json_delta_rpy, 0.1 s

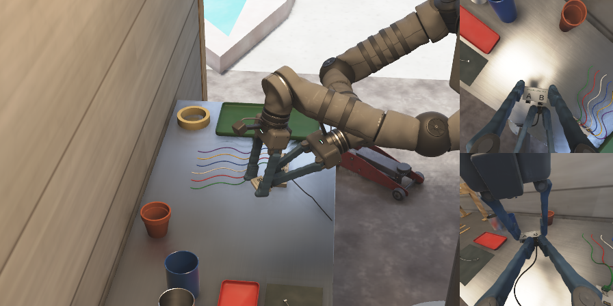R 677 -20 137, 95 0 -31, -1 -100 0, 9. L 724 -6 141, 25 0 -97, -1 -100 -1, 53. Camera 1290 1321 1229, -29 -77 -57, -93 36 -2

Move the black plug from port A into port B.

{"right": {"position": {"x": 1.1, "y": 0.1, "z": 0.6}, "grip": 0.00}, "left": {"grip": 0.32}}
